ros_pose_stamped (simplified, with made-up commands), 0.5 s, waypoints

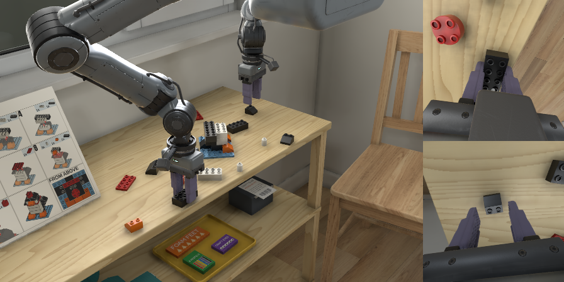R 399 -259 57, 0 1 -100, -15 99 1, 46. L 190 246 18, -1 1 -100, -99 -14 0, 30. Base. Camera -604 937 719, 63 -62 -47, -72 -70 -3
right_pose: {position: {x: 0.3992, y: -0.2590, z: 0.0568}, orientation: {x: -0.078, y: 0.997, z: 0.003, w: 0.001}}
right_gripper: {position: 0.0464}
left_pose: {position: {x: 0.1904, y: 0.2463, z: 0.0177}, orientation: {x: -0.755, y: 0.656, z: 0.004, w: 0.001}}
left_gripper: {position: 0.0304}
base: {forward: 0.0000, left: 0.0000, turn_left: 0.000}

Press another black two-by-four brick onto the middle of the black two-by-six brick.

right_pose: {position: {x: 0.3994, y: -0.2591, z: 0.0570}, orientation: {x: -0.078, y: 0.997, z: 0.003, w: 0.001}}
left_pose: {position: {x: 0.2136, y: 0.2082, z: 0.0606}, orientation: {x: -0.796, y: 0.605, z: 0.003, w: 0.000}}
left_gripper: {position: 0.0003}
base: {forward: -0.0002, left: 0.0000, turn_left: 0.000}
